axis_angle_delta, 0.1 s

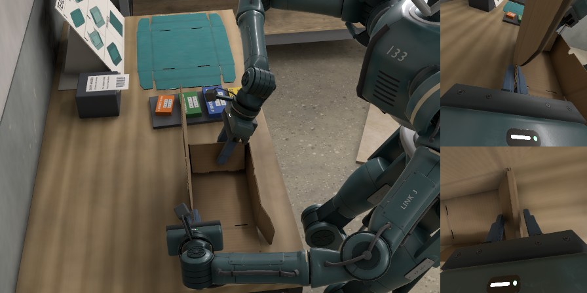R 466 -50 47, 44 7 -90, 3 -100 -6, 41. L 552 144 41, -2 -95 -33, -100 1 2, 3. Base. Camera 586 1024 970, -8 -76 -64, -99 12 -2

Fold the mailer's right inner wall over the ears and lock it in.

right position: -0.2 -0.1 -0.8; rotation: -0.38 -0.91 -0.16 9.6; gripper: 4.1
left position: 0.1 -0.1 -0.2; rotation: 0.09 -0.41 0.91 0.6; gripper: 0.0
